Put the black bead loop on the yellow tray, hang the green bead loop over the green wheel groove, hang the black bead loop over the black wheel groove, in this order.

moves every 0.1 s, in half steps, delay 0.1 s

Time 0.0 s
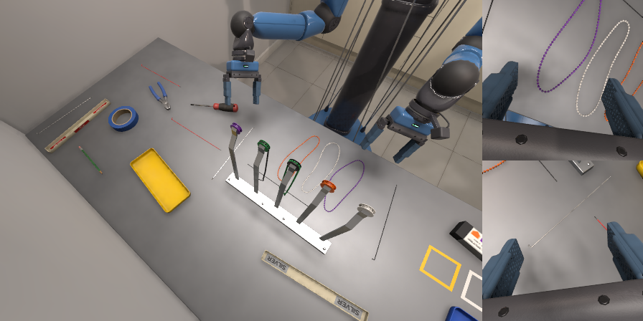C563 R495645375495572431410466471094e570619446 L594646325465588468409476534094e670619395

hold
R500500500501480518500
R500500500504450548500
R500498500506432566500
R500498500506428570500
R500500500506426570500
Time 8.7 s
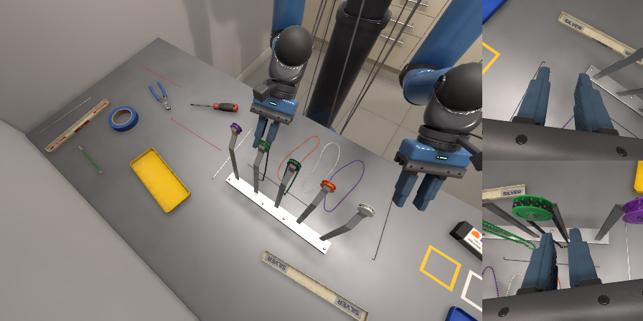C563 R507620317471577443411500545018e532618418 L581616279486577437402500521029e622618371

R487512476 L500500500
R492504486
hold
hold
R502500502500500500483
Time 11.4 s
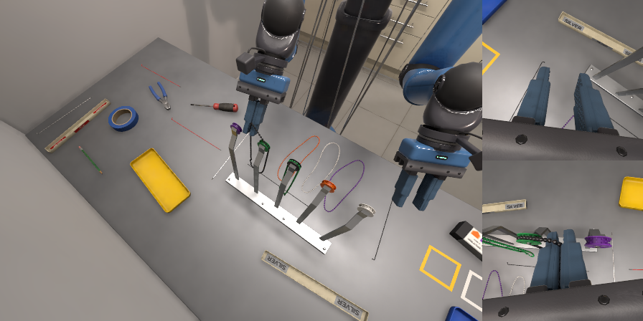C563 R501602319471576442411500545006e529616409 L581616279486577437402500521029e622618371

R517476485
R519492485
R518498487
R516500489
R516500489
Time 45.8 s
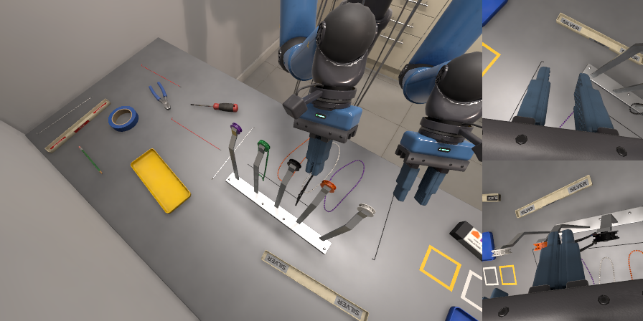C563 R532600293492583445426532559003e535606384 L581613281485576437403500523029e622618371

hold
hold
hold
hold
hold
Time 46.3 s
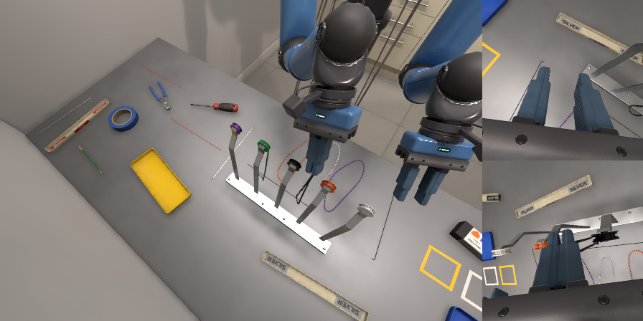C563 R532600293492583445426532559003e535606384 L581613281485576437403500523029e622618371

hold
hold
hold
hold
hold
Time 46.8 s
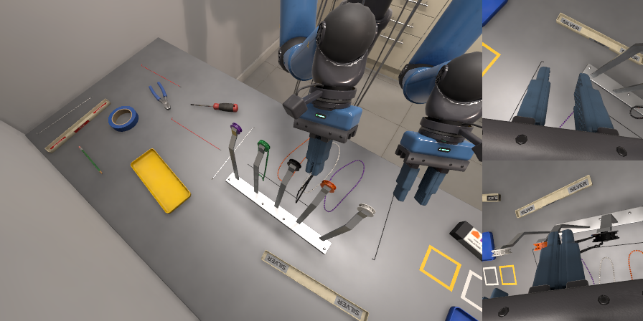C563 R532600293492583445426532559003e535606384 L581613281485576437403500523029e622618371

hold
hold
hold
hold
hold
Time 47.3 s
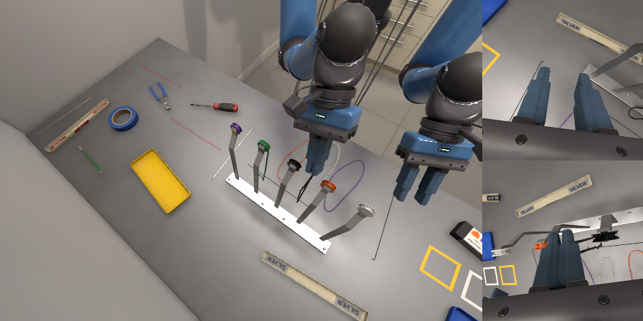C563 R532600293492583445426532559003e535606384 L581613281485576437403500523029e622618371

hold
hold
hold
hold
hold
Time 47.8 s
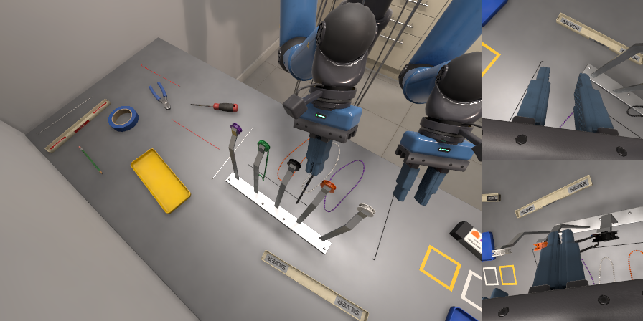C563 R532600293492583445426532559003e535606384 L581613281485576437403500523029e622618371

hold
hold
hold
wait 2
R492498506
R484496511
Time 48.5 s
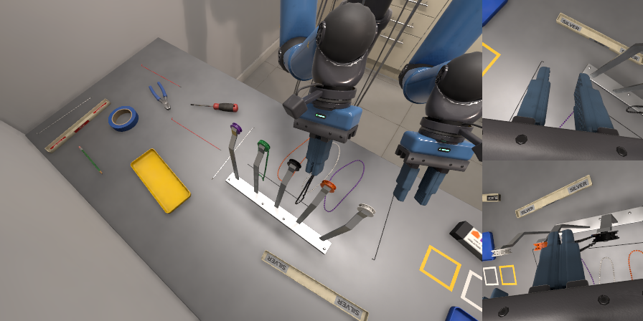C563 R532600293492583445426532559003e535606384 L581613281485576437403500523029e622618371

R477496515
R475498517
R473500521
R473500523
R467500527
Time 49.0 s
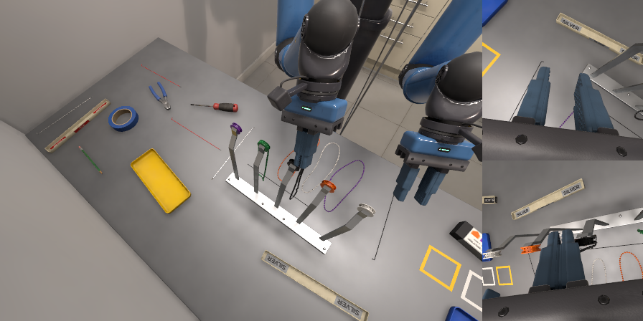C563 R526600297492583445426532559003e532607386 L580613281485576437403500523029e622618371

R463502531
R465512529
R473524523
R488538514
R498544504
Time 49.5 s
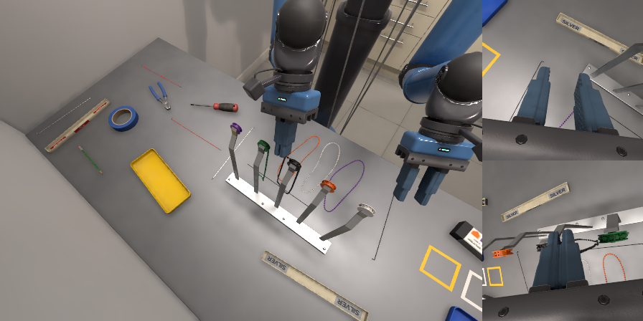C563 R517602304492583445426532559003e528610393 L580613281485576437403500523029e622618371

R506540498498500500500
R508532496
R504518498
hold
hold
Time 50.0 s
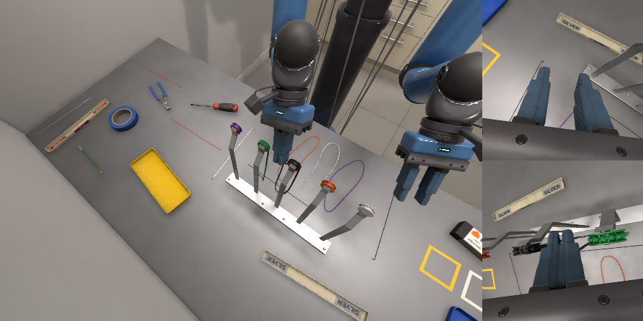C563 R517612304492583444426533559003e529613399 L581613281485576437403500523029e622618371

hold
hold
hold
hold
hold
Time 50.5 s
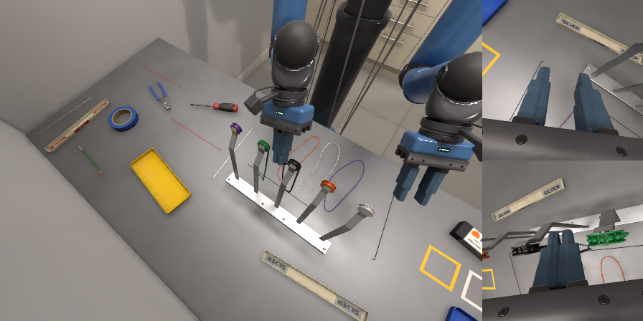C563 R517612305492583444426533559003e529613399 L581613281485576437403500523029e622618371

hold
hold
hold
hold
R500500500500500500510
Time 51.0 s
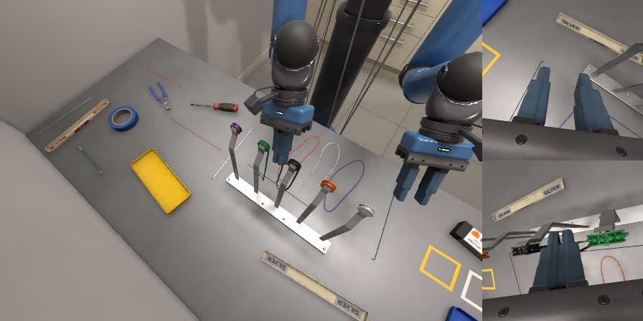C563 R517612305492582444426533559003e529613399 L580613281485576437403500523029e622618371

hold
hold
hold
hold
hold
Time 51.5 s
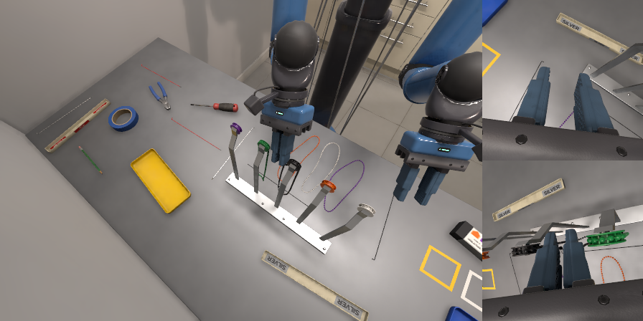C563 R517612304492582444426533559013e529613399 L581613281485576437403500523029e622618371

R504498504
R512492512
R517486523
R523480533
R525472537500500500510
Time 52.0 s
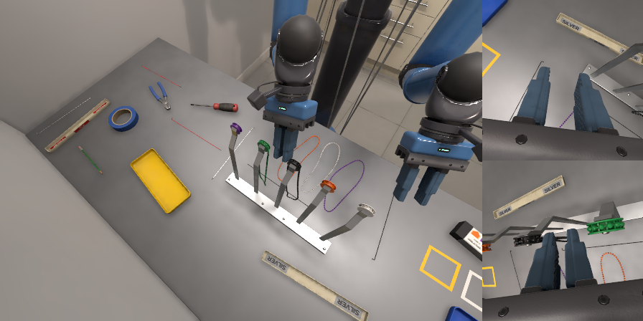C563 R519610307492582444426533559013e530614401 L580613281485576437403500523029e622618371

R521458535
R515446533498500500523
R507438526492500500500
R501438520486500500509
R498452514486500502500
